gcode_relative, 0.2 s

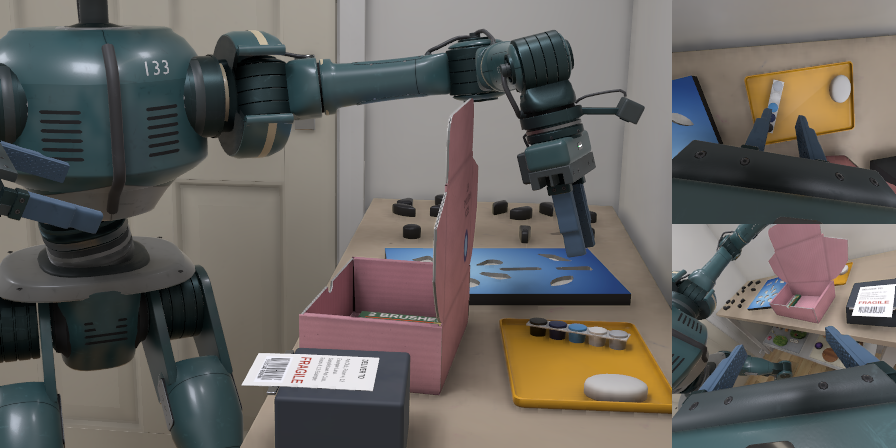R 439 -97 216, -19 91 -38, 97 11 -23, 110. L 507 454 129, 22 17 -96, 65 -76 1, 34. Base. Camera 1388 -214 411, -90 37 -24, 38 92 0

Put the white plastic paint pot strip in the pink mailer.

T2 G91 G1 X-6.4 Y8.0 Z-29.5 A0.3 B1.0 C-0.5 S34.4
